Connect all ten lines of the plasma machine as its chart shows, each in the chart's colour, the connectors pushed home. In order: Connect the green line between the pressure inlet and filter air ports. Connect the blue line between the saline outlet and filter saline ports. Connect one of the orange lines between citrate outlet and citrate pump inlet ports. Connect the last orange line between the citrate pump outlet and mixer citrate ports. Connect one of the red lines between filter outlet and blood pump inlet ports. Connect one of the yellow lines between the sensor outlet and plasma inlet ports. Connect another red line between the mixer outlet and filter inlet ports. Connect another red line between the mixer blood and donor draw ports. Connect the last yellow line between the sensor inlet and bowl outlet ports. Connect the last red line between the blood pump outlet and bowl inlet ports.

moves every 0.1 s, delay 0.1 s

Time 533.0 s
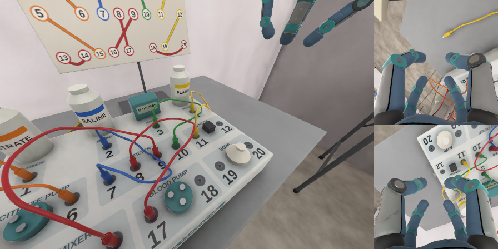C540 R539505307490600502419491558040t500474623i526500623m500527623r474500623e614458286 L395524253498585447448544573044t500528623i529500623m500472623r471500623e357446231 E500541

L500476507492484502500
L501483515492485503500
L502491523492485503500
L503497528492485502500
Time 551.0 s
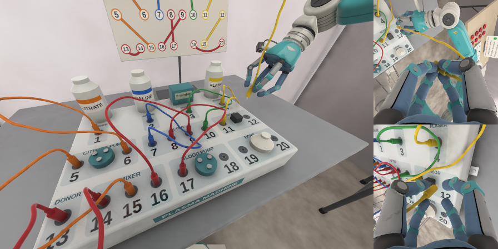C540 R550541338445581480580544458032t500477623i522500623m500522623r477500623e613481286 L534456333562579501555456571005t500514622i506500622m500496622r486500622e444433291 E500541

Lt501487493r515506492
Lt501487493r515506492
Lt501487493r515506492
Lt501487493r515506492
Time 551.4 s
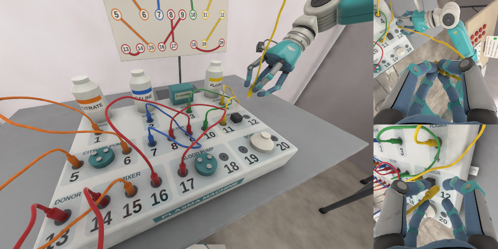C540 R550541338445581480580544458032t500477623i523500623m500523623r477500623e613481286 L534456333562579501555456571005t500514622i506500622m500496622r486500622e444433291 E500541

Lt501487493r515506492
Lt501487493r515506492
Lt501487493r515506492
Lt501487493r515506492
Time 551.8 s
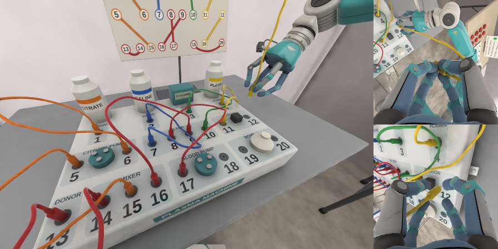C540 R550541338445581480580544458032t500477623i523500623m500523623r477500623e613481286 L534456333562579501555456571005t500514622i506500622m500496622r486500622e444433291 E500541

Lt501487493r515506492
Lt501487492r515506492
Lt501487492r515506492
Lt501487493r515506492
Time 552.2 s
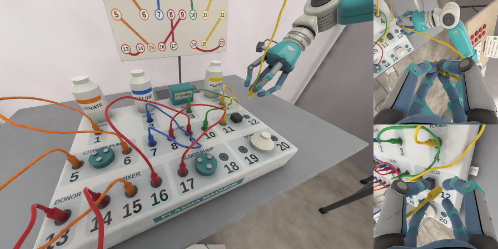C540 R550541338445581480580544458032t500477623i523500623m500523623r477500623e613481286 L534456333562579501555456571005t500514622i506500622m500496622r486500622e444433291 E500541

Lt501487493r515506492
R499499499t500502499i497500499m500497499r503500499 Lt501487493r515505492
R498499499t500513494i482500492m500482492r518500492 Lt501487493r515505492
R498498499t500505500i495500500m500495500r506500500 Lt501487493r515506492
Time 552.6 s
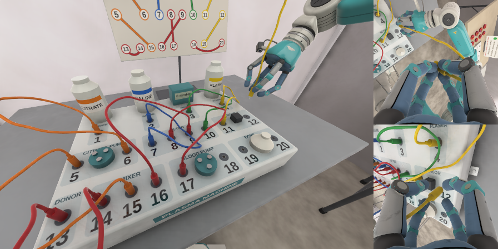C540 R550541338445581480580544458030t500478623i521500623m500522623r478500623e613481286 L534456333562579501555456571005t500514622i506500622m500496622r486500622e444433291 E500541

R498498499 Lt501487493r515506492
Rt500499503i502500504m500502504r498500504 Lt501487493r515506492
Rt500503501i498500501m500498501r502500501 Lt501487493r515506492
Rt500504499i494500498m500494498r506500498 Lt501487493r515505492
